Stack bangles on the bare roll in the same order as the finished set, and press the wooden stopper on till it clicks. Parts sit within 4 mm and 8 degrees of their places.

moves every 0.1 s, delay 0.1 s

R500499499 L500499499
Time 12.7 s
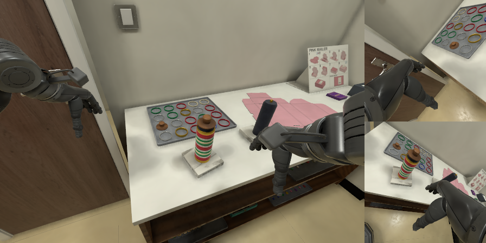C537 R546569303500600500499500600096t515488623i521606624m504606625r487607622l472604602e619551271 L426564341500600500501500400096t515512623i521394624m504394625r487393622l472396602e377557270

L497497499
L484492500499497498500e494494493
L463483501499493494500e487487483
L441474499499489489500e479482469
L425466494501487485500e476480460
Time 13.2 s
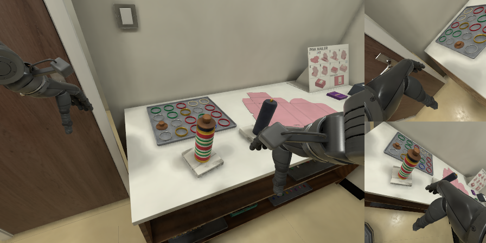C537 R546568303500600500499500600096t515488623i521606624m504606625r487607622l472604602e618551271 L417560341505600499507498400096t515512623i521394624m504394625r487393622l472396602e375555267

L418462487503485482500e477482456
L424464483505486482500e481489457
L441472484506489486500e487493467
L465483488504494491500e492495478
L488493495e497499490
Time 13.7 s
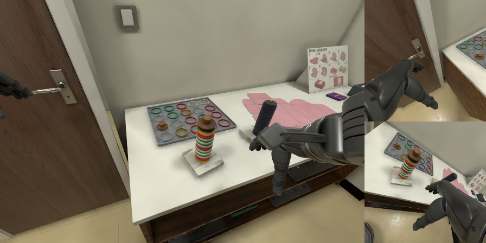C537 R546569304500600500499500600096t515488623i521606624m504606625r487607622l472604602e619552272 L384545336531595509527500404096t515512623i521394624m504394625r487393622l472396602e366548248

L499497499e500500500
hold
hold
hold
hold
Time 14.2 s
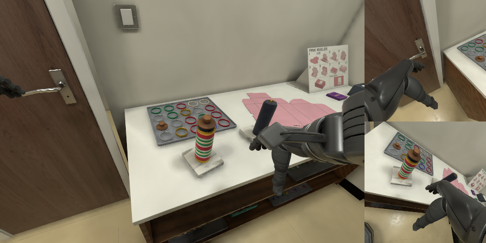C537 R546569304500600500499500600096t515488623i521606624m504606625r487607622l472604602e619551271 L382544335533594509528499404096t515512623i521394624m504394625r487393622l472396602e365547246

L501498498
L502497498
hold
hold
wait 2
B503498493
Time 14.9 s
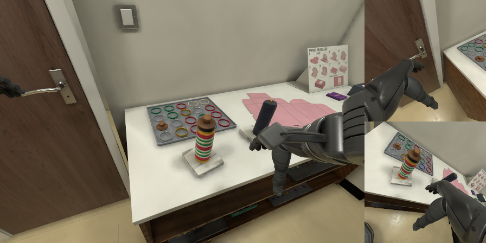C537 R546569304500600500499500600096t515488623i521606624m504606625r487607622l472604602e619551272 L382544335533594509528500404096t515512623i521394624m504394625r487393622l472396602e365547246

B508495482
B513491469
B518487457
L503499501 B523484446
B527481438
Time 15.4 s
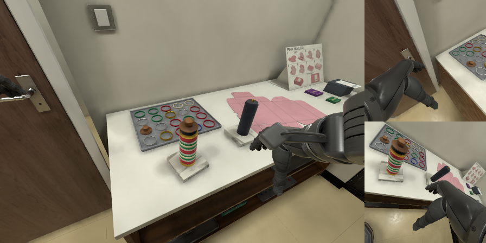C537 R547568304500600500500500600096t515488623i521606624m504606625r487607622l472604602e617552273 L383544335533594509528500404096t515512623i521394624m504394625r487393622l472396602e364547243

B529479431
B531477425
B532477423
B532477423
B531477425
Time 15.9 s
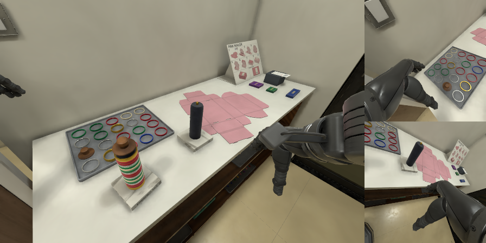C537 R546569304500600500499500600096t515488623i521606624m504606625r487607622l472604602e616552273 L382544335533594509528499404096t515512623i521394624m504394625r487393622l472396602e363547240

B529478430
B526480436
B523483444
L500498498501499500500 B519487454
B515491466
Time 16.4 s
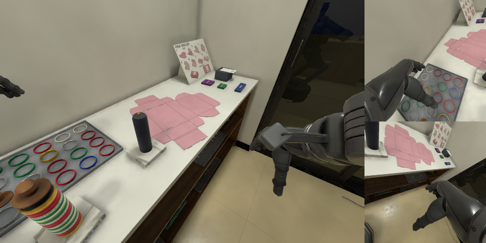C537 R546569303500600500499500600096t515488623i521606624m504606625r487607622l472604602e617551272 L382543334533594509528499404096t515512623i521394624m504394625r487393622l472396602e363547242

B509494478
hold
hold
hold
hold
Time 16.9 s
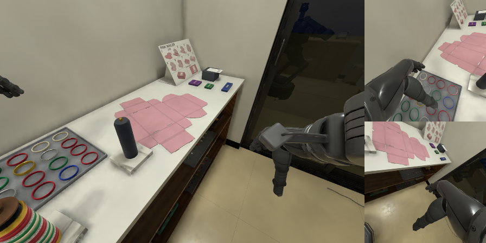C537 R546568303500600500499500600096t515488623i521606624m504606625r487607622l472604602e619551272 L382543334533594510529500404096t515512623i521394624m504394625r487393622l472396602e364547245

hold
hold
hold
hold
hold
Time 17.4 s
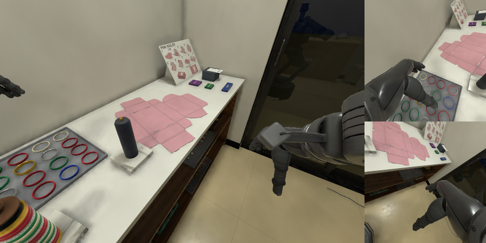C537 R546569304500600500499500600096t515488623i521606624m504606625r487607622l472604602e619552271 L382544335533594510529500404096t515512623i521394624m504394625r487393622l472396602e365547246

Li499500500m500507500r500502500
Li497500500m500533494r500520501l501508504
Li495500500m501555473r501551487l503537506
Li495500500m502550457r502562457l507561486
L501499499m502527461r502541448l506553460
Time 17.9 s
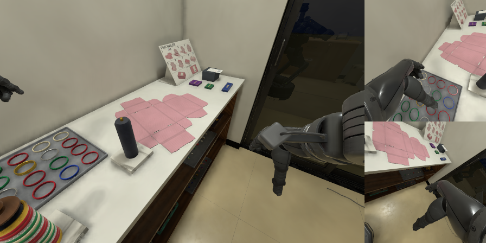C537 R546569304500600500499500600096t515488623i521606624m504606625r487607622l472604602e619551272 L382544335533594510529500404079t515512623i517395624m505441609r488433616l474421609e365547246

Lr502514463l505526456
Lm500503492r501501487
Lm500500495
Lm500500496r500500498
Li500502501r500500496l500499496
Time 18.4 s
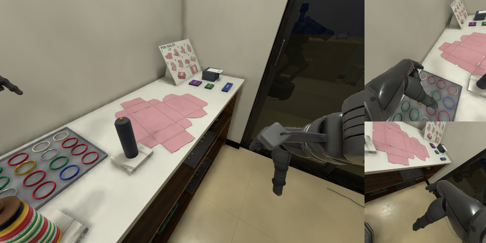C537 R546569304500600500499500600096t515488623i521606624m504606625r487607622l472604602e619551272 L382544335533594510529500404072t515512623i515395624m506457576r490460570l479462563e365547246

L497504501500501499500t500494502i500510502
L490512504500502498500t500489502
L481524507501503497500t500489501
L474533508501505496500t500496500i500504500
L471541506501506494500t500498499
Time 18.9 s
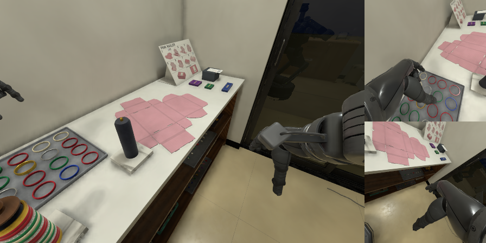C537 R546569304500600500499500600096t515488623i521606624m504606625r487607622l472604602e619551272 L377551337536593509526500403056t515501625i515405626m506457574r490460566l479461560e364549244

L471546504501506494500t500497500i500503500
L472549501501505494500t500483501i501515501m500500498r500499498l500500498
L475550499502506494500t500496500i500502500m500500499r500499500l500501500
L477551495502506494500t500488500i500511500m500500498r500500499l500500499
L479552491501506495500t500508499i500492499m500500501r500500501l500500501
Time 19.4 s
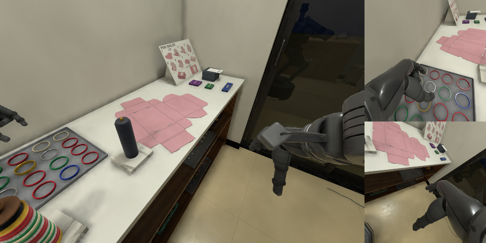C537 R546568304500600500499500600096t515488623i521606624m504606625r487607622l472604602e619551271 L364574338547588506515499401042t515492625i515414626m506457573r490459565l479461559e363554240

L482552489501506495500i500493499
L485550487501506494500
L489544487501505495500
L493533489501504496500
L496521492501503497500e501503502
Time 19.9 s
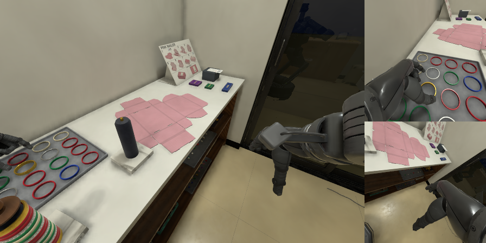C537 R546568304500600500499500600096t515488623i521606624m504606625r487607622l472604602e619552271 L356599333555583503505500400052t515499624i515408625m506457574r490460566l479461559e363560238

L498511494
L499504496
hold
hold
hold
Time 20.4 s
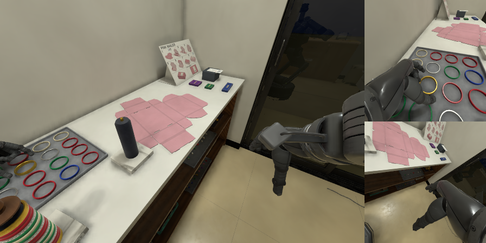C537 R546569304500600500499500600096t515488623i521606624m504606625r487607622l472604602e619552271 L355604331557582502503500400052t515499624i515408625m506457574r490460566l479461559e363561238

L501506499499501500500t500496500i500503500
L501513498t500495500i500505500
L501514498t500498500i500503500
L501509498t500499500
L501504499
L502504499i499499500
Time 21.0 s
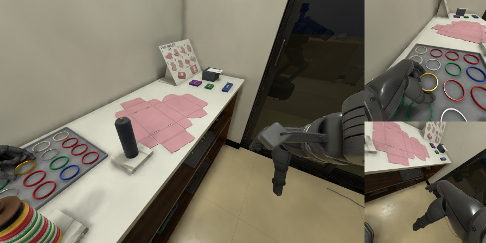C537 R546569304500600500499500600096t515488623i521606624m504606625r487607622l472604602e619552272 L355609331557582501502500400046t516496624i516412625m506457574r490460566l479461559e363562239

Lt498500500
L502504499499500500500
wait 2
L503503499t498497500i499503500
L503501499t498495500i499505500
hold
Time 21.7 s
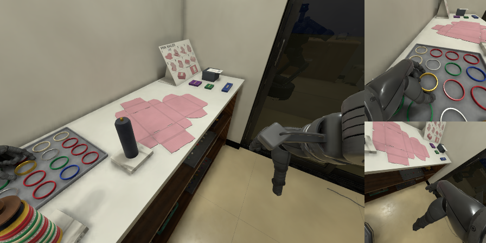C537 R546569304500600500499500600096t515488623i521606624m504606625r487607622l472604602e619552272 L355609331558582501503500400046t516495624i515411625m506457574r490460566l479461559e363562240

Lt499495500i500506500
L502501499t499495500i500506500
hold
L502501499t499495500i499505500
Lt499498500i500504500
L502498499t499496500i500506500m500500498r500500498l500499498
L502495499m500500497r500500497l501500497
L501490499m500500497l501500497
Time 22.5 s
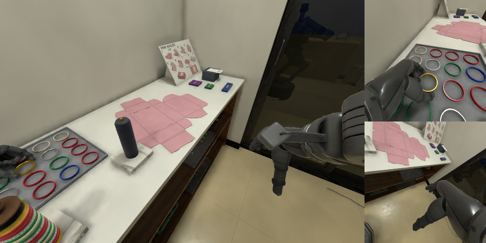C537 R546569304500600500499500600096t515488623i521606624m504606625r487607622l472604602e619552272 L355608331558582501503499400037t516489624i515417625m506457574r490460565l478461559e363562239

L502484499t500495500m500500497r500500497l500499498
L510478500500501500500
L521474502500502500500
L532467505500503499500
L539462506500504499500
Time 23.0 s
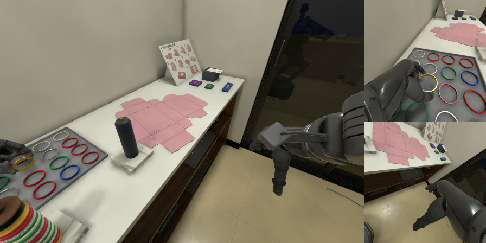C537 R546568304500600500499500600096t515488623i521606624m504606625r487607622l472604602e619552271 L359601331558582500501499400037t515489624i515418625m506456569r490459561l478460556e363560237

L544459507500504499500
L546460507500504499500
L547463507500504499500
L548465507500504499500
L550467508501504498500t502496500i500504500m500500499r499499499l501500499
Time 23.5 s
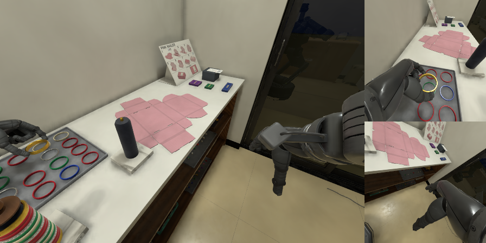C537 R546569304500600500499500600096t515488623i521606624m504606625r487607622l472604602e619552272 L380583335559581496495499400037t515489624i515418625m506456569r490460561l478460556e362557238

L552469508501504498500e504498517
L553473508500504499500e505497519
L555475508500505499500e507498523
L555479509500504499500e508499524
L556479509500504499500
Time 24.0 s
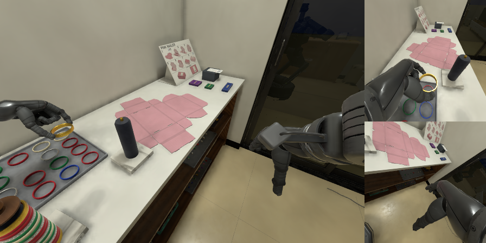C537 R546569304500600500499500600096t515488623i521606624m504606625r487607622l472604602e619552272 L405569339560580492487499401037t516489625i515418625m506456568r490459560l479460555e365556246

L556481508500504499500t499495500
L556482508500504499500
L556485509501504499500
L554487509501504499500
L545492506500504499500e515496524
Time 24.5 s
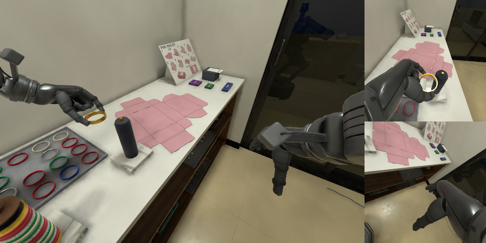C537 R546568303500600500499500600096t515488623i521606624m504606625r487607622l472604602e619551271 L432560344560579488480499402036t516489625i515418625m506456568r490459560l479460555e371555260

L533496504500503499500
L520499502
L511501501
hold
hold
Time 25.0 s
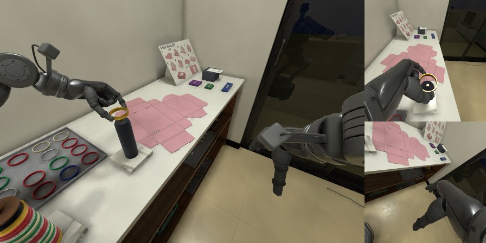C537 R546569303500600500499500600096t515488623i521606624m504606625r487607622l472604602e619551271 L447559346560578485476500403036t516488625i515418625m506456568r490459560l479460555e376555268

hold
hold
hold
hold
hold
L499499499
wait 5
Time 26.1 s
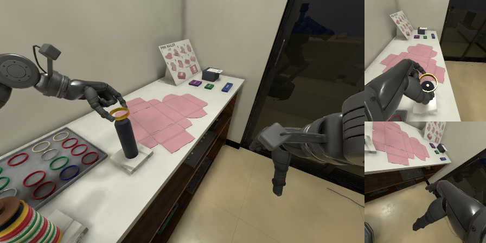C537 R546569303500600500499500600096t515488623i521606624m504606625r487607622l472604602e619551271 L447559346560578485476500403036t516488625i515418625m506456568r490459560l479460555e376555268

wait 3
L501507499
L501515498
L501520498
L500519498
L500521499
L500524499
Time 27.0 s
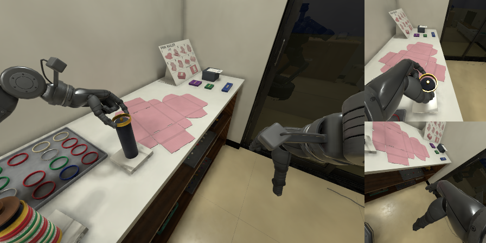C537 R546569303500600500499500600096t515488623i521606624m504606625r487607622l472604602e619552271 L448566346560578485476500403036t516488625i515418625m506456568r490459560l479460555e375558267

L501529499
L500534499
L500539499e497512493
L500543499e498512494
L501543499e499513495
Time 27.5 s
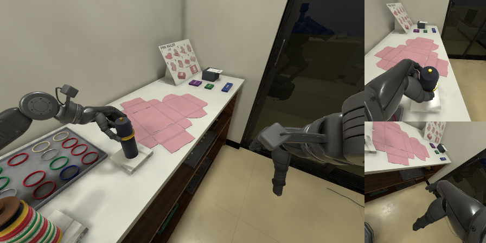C537 R546569303500600500499500600096t515488623i521606624m504606625r487607622l472604602e619552271 L447582346561578485476500403036t516488625i515418625m506456568r490459560l479460555e374564264

L500541499
L500535499
L500528499
L501519499
L500512499
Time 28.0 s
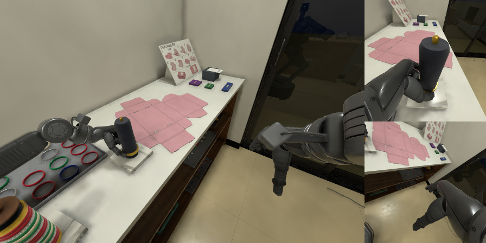C537 R546568303500600500499500600096t515488623i521606624m504606625r487607622l472604602e619551271 L448601346561578485476500403036t516488625i515418625m506456568r490459560l479460555e374570261

hold
L500501499
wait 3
L500498499t499497500
L499497500t500499500i500501500
L496493500t500501500i500499500
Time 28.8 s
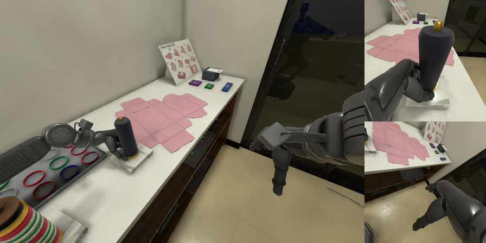C537 R546568303500600500499500600096t515488623i521606624m504606625r487607622l472604602e619551271 L447604346560578485476500403037t516489625i515418625m506456568r490459560l479460555e374571261

L494487501t500501500i500498500
L495476501t500502500i500498500
L498465500t500504500i500496500m500500501r500500501l500500501
L500452499t500509500i500492500m500500503r500500502l500500502
L501444499m500500504e501479508
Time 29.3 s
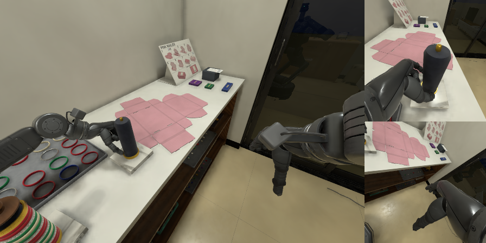C537 R546568303500600500499500600096t515488623i521606624m504606625r487607622l472604602e619551271 L446594347561578485476500403042t515492625i515414625m506457569r490459561l479460555e373568261

L501438499m500500504r500500502l500500502e502477509
L500438499r500500502e504477511
L495440498500497500500m500500502r500500502
L487445497500493501500r500500502l500500501
L468461495500491501500
